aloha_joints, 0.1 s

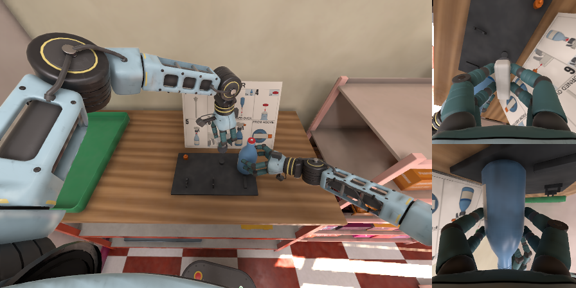R joints 57 45 -90 86 -17 24 -16, 526 -35 93, 30 89 -33, -95 32 0, 56, tips 19 -36 130, 19 37 131, -19 37 131, -19 -37 131. L joints 109 16 -122 78 -66 69 89, 531 74 173, 1 0 -100, 81 59 0, 17, tips 19 14 130, 19 -19 131, -19 -17 131, -19 16 130. Torso joints 751. Head 12 50. Camera 130 15 627, 63 13 -77, 21 -98 0
[1.898, 0.281, -2.129, 1.369, -1.148, 1.200, 1.549, 0.15, 0.019, 0.014, 0.130, 0.019, -0.019, 0.131, -0.019, -0.017, 0.131, -0.019, 0.016, 0.130, 0.996, 0.785, -1.572, 1.500, -0.289, 0.421, -0.283, 0.50, 0.019, -0.036, 0.130, 0.019, 0.037, 0.131, -0.019, 0.037, 0.131, -0.019, -0.037, 0.131, 0.751, 0.208, 0.871]

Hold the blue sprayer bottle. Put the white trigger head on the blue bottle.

[1.996, 0.272, -2.066, 1.330, -1.076, 1.342, 1.558, 0.02, 0.019, -0.016, 0.111, 0.019, 0.027, 0.097, -0.019, 0.027, 0.097, -0.019, -0.027, 0.098, 0.997, 0.785, -1.572, 1.501, -0.289, 0.420, -0.282, 0.37, 0.019, -0.003, 0.120, 0.019, -0.013, 0.109, -0.019, -0.014, 0.109, -0.019, 0.013, 0.109, 0.751, 0.208, 0.871]
